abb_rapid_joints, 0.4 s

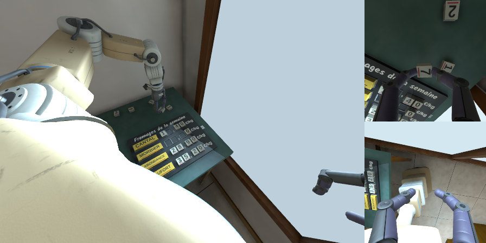R joints 140 25 -112 127 -63 35 -68, 293 -180 1134, 0 0 -100, -18 -98 0, 40, tips 0 -29 146, 0 28 147. L joints 100 60 -120 91 -68 4 -43, 373 457 919, 0 -1 -100, 96 27 0, 25, tips 0 19 145, 0 -22 146. Torso joints 570. Base. Head 40 52. Camera 75 50 1432, 47 39 -79, 64 -77 0
T_ROB_R: MoveAbsJ [139.5,24.8,-111.6,126.6,-63.3,35.2,-67.9], vmax, fine, tool0;
T_ROB_R: g_MoveTo 40.2;
T_ROB_R: Set_thumb [0.0,-28.6,145.8];
T_ROB_R: Set_index [0.0,28.2,146.9];
T_ROB_L: MoveAbsJ [100.3,59.5,-120.2,91.3,-67.8,4.5,-42.7], vmax, fine, tool0;
T_ROB_L: g_MoveTo 25.1;
T_ROB_L: Set_thumb [0.0,19.4,145.0];
T_ROB_L: Set_index [0.0,-22.3,145.8];
Set_torso [569.6];
Set_base [0.0,0.0,0.0];
Set_head [39.9,52.3];

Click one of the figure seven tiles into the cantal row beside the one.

T_ROB_R: MoveAbsJ [139.3,24.7,-111.7,126.7,-63.2,34.9,-67.9], vmax, fine, tool0;
T_ROB_R: g_MoveTo 39.9;
T_ROB_R: Set_thumb [0.0,-28.9,145.9];
T_ROB_R: Set_index [0.0,28.1,147.0];
T_ROB_L: MoveAbsJ [100.0,59.4,-115.3,111.1,-72.1,-1.6,6.8], vmax, fine, tool0;
T_ROB_L: g_MoveTo 10.5;
T_ROB_L: Set_thumb [0.0,-12.1,128.2];
T_ROB_L: Set_index [0.0,22.2,118.7];
Set_torso [571.1];
